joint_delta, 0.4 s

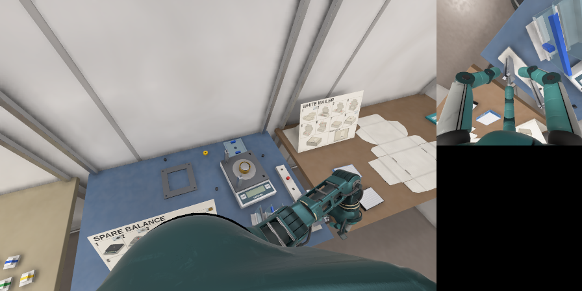R joints 77 37 60 -40 -94 -95, 127 -501 134, 0 0 -100, 97 25 0, 38, tips 0 -27 152, 24 14 152, -24 14 152. Torso joints 839. Base. Camera 100 -22 875, 56 -18 -81, -30 -95 0

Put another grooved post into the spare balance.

R500500478501518515501t500500500i500500500m500500500 B500500500
